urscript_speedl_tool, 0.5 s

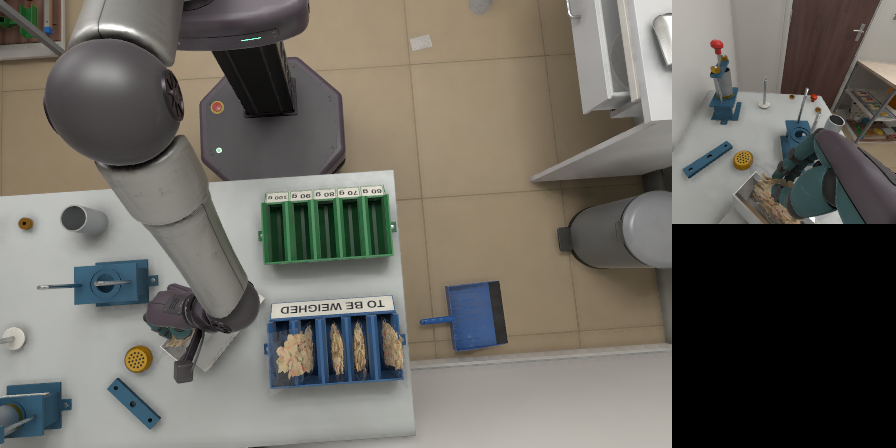R -293 828 -110, -16 89 -43, -94 0 35, 2, tips 15 38 124, 21 53 126, 4 57 125, -13 50 122, -28 52 109. Base. Camera 1037, 0 99 10, 100 0 0

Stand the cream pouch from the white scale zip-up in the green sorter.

speedl(in_tool([0.062, -0.002, -0.115, 0.00, 0.00, 0.00]), a=5)
rq_move(255)
set_thumb([0.000, 0.000, 0.000])
set_index([0.000, 0.000, 0.000])
set_middle([0.000, 0.000, 0.000])
set_ring([0.000, 0.000, 0.000])
set_little([0.000, 0.000, 0.000])
set_base([0.000, 0.000, 0.000])
